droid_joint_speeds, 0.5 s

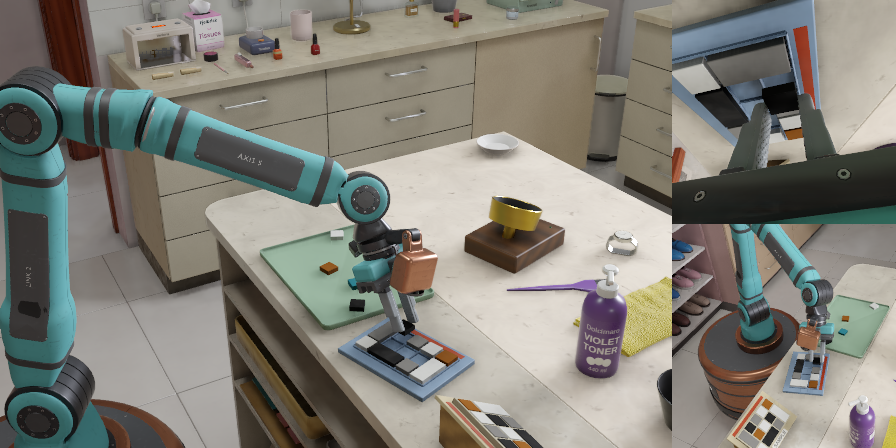R joints 46 4 108 -22 51 54, 489 -537 48, 1 -43 -90, 100 2 0, 26. Camera -371 -1311 849, 60 65 -47, 73 -69 -3

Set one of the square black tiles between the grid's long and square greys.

[0.00, 0.02, 0.04, -0.02, -0.06, 0.03, 0.84]
